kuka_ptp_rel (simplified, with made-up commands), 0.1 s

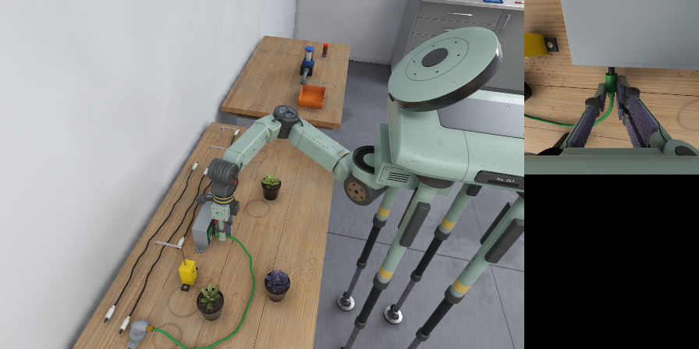R joints 35 101 -82 110 -75 86 77, 653 201 58, 0 14 -99, 0 -99 -14, 15. Torso joints 618. Base. Camera 395 865 975, 15 -72 -68, -97 -22 2

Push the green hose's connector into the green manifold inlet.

PTP_REL {A1 -0.08, A2 -0.02, A3 -0.05, A4 -0.59, A5 -0.02, A6 0.10, A7 -0.51}
GRIP(0.0)
